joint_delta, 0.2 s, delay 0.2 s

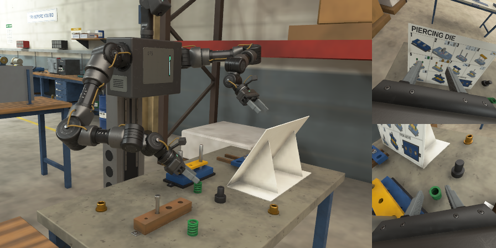R joints 13 40 -24 104 -45 -21 -134, 524 -220 61, 54 57 -62, 73 -69 0, 54. L joints 98 37 -108 128 -69 -57 -8, 582 215 280, 82 -7 -57, -8 -100 0, 60. Torso joints 832. Camera 1187 -1156 506, -59 78 -21, 79 61 4

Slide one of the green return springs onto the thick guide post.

R502468481441535508445491 L500500500502499500502500
